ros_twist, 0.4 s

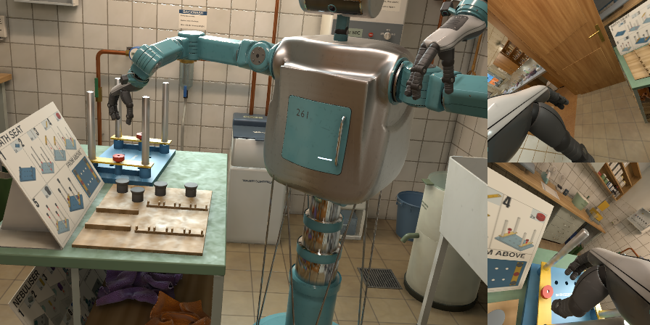R 357 -560 221, 0 -1 -100, -1 -100 1, 52, tips 15 13 124, 21 80 125, 4 80 125. L 354 360 474, 1 0 -100, -97 26 -1, 96, tips 15 12 123, 21 -106 124, 4 -106 125. Base. Camera 1266 641 610, -75 -58 -33, -63 77 8

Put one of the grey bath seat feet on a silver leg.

right_twist: {linear: {x: 0.084, y: 0.103, z: -0.197}, angular: {x: 0.01, y: 0.02, z: 0.27}}
right_gripper: {position: 0.052}
right_thumb: {thumb_x: 0.000, thumb_y: 0.000, thumb_z: 0.000}
right_index: {index_x: 0.000, index_y: 0.000, index_z: 0.000}
right_middle: {middle_x: 0.000, middle_y: 0.000, middle_z: 0.000}
left_twist: {linear: {x: 0.000, y: 0.000, z: 0.000}, angular: {x: 0.00, y: 0.00, z: 0.00}}
left_gripper: {position: 0.096}
left_thumb: {thumb_x: 0.000, thumb_y: 0.000, thumb_z: 0.000}
left_index: {index_x: 0.000, index_y: 0.000, index_z: 0.000}
left_middle: {middle_x: 0.000, middle_y: 0.000, middle_z: 0.000}
cmd_vel: {linear: {x: 0.000, y: 0.000}, angular: {z: 0.000}}
